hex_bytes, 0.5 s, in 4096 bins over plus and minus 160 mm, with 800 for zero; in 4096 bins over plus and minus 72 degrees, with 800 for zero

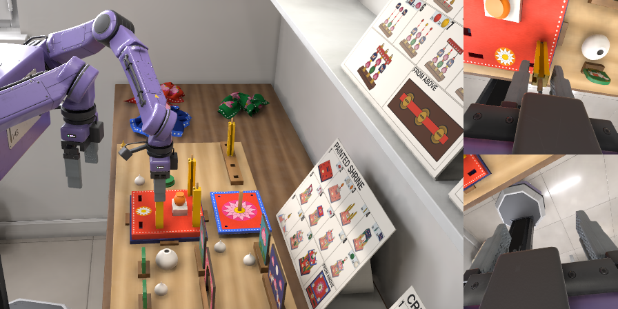R -280 672 1079, 0 100 0, -12 0 -99, 94. L -139 860 1285, 0 100 0, 15 0 -99, 32. Base. Camera 1012, 3 50 87, 100 -6 0

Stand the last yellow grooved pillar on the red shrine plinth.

80080080080080080000083C7B95338017FD82A971800800800
